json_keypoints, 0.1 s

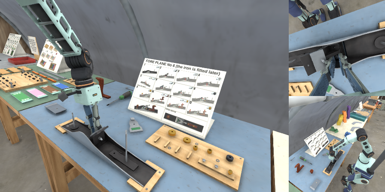R 402 187 40, 0 -22 -98, 0 98 -22, 15. Base. Camera 99 -257 423, 74 53 -41, 60 -80 4
{"arm": {"points": [402.7, 212.7, 157.1, 402.5, 169.8, 43.7, 402.3, 203.6, 36.2]}, "base": [0.0, 0.0, 0.000]}

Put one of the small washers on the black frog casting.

{"arm": {"points": [402.9, 214.1, 163.9, 402.5, 170.8, 50.6, 402.4, 205.1, 42.9]}, "base": [0.1, -0.1, 0.000]}
